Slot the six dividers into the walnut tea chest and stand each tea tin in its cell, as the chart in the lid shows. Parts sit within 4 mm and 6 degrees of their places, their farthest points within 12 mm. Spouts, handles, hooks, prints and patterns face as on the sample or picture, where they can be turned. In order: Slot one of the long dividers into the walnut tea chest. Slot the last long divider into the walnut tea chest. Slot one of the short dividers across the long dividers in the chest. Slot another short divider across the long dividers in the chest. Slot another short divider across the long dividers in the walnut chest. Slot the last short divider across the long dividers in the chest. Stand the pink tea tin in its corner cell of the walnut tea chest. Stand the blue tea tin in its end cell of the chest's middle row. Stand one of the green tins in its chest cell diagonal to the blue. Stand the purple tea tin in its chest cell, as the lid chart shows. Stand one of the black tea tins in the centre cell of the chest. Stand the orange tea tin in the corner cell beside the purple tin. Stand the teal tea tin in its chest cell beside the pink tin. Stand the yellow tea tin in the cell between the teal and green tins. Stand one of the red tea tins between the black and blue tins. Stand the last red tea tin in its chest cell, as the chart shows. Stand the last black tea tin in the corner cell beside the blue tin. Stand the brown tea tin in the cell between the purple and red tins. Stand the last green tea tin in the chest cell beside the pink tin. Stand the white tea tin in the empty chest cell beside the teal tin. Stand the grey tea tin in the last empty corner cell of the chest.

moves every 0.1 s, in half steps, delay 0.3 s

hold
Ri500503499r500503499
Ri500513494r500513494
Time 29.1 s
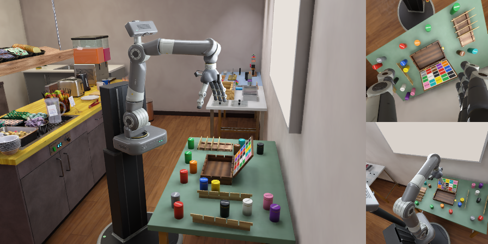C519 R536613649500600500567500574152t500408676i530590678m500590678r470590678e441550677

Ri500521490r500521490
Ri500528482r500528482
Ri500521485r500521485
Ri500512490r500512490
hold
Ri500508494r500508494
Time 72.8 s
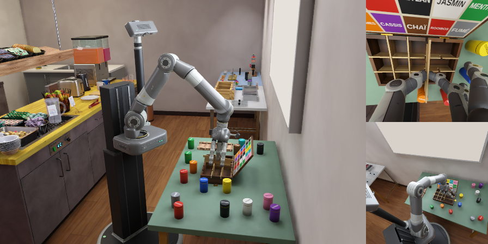C519 R545692638488599491481489402000t500490675i530596676m500510678r470597676e481565677

hold
R503504503502500504500
R506510503502500507500
R508522500502500510500
R504532498502500510500
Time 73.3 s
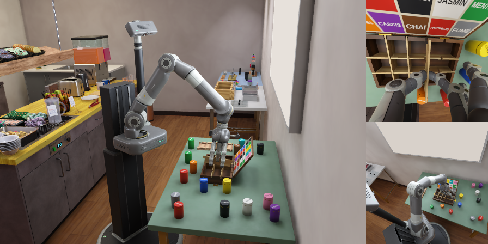C519 R545693638487599491481488403000t500490675i530595676m500510678r470594677e482566677

R507524498
R507510498500500497500
R501506501497500489500
R496510502497500483500
R496514502495498479500
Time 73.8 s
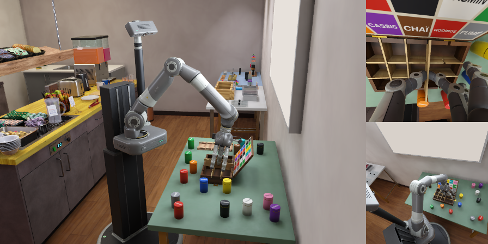C519 R547698638482598491482488402000t500490675i530595676m500510678r470594677e488570677

R493514502496498477500
R496508502498500485500
R497506500
R499512501
R500516500499500501500
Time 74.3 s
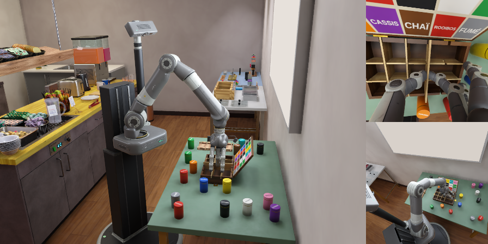C519 R545701638498599488480488403000t500490675i530595676m500510678r470594677e481565677

R500520500496500502500
R503524503493500502500
R503522503492500500500
R500520500493500502500
R500514500
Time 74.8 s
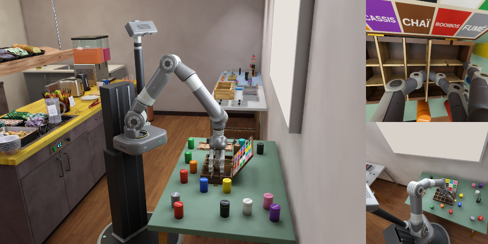C519 R545704638497599486480486403000t500490675i530595676m500510678r470594677e483566678

R500510500
hold
hold
R500504500t500510496m500483492
R500500500t500499500m500499500r500500501
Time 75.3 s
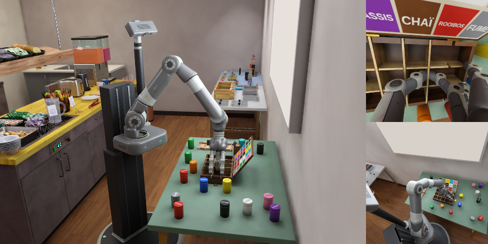C519 R545706638496598481480481404000t500490675i530595676m500510678r470595676e486568681

Rt500498500m500501500r500501500
Rt500497500m500502500r500499500
R500498500t500497500m500503500r500499500
R500492500t500492500i500506497m500507500r500508495
R499468501501498499500t500492500i500520489r500514492
R500448508501496499500i500521488r500521487
R501454531501486501500i500519488m500502500
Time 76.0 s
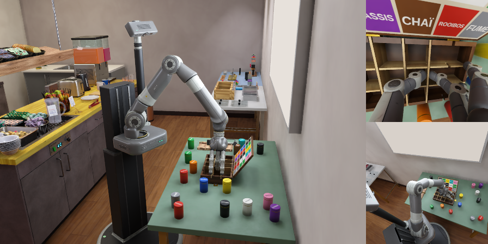C519 R545706638496598482480481404004t500486675i530595676m500514678r470595676e485568681

R506474555501472501500i500513490r500514490
R511492585501458501500i500509493r500510493
R512498607503448500500r500508494
R512500616503444500500i500503497
R511500617503444500500
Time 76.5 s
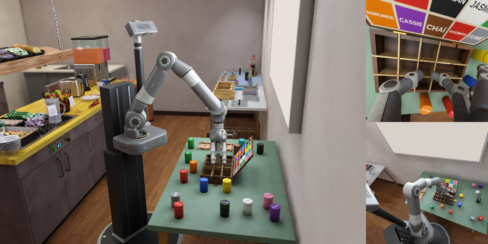C519 R547697650500599483501483401017t500479675i530622660m500519678r470620661e477562684

R512500618503444500500
R514500617501442501500
R512500616501442501500i500503497
R514500617504444501500i500503497
R512498616504444501500
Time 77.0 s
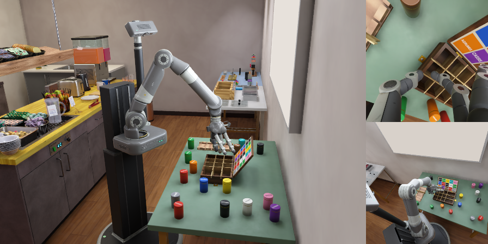C519 R551697683508599486552484416017t500479675i530620661m500519678r470624657e473561690

R514500617503444503500i500503497
R514500617501444501500i500503497
R512500610501446501500i500503497
R510498592501456501500i500506494
R509500566503468500500
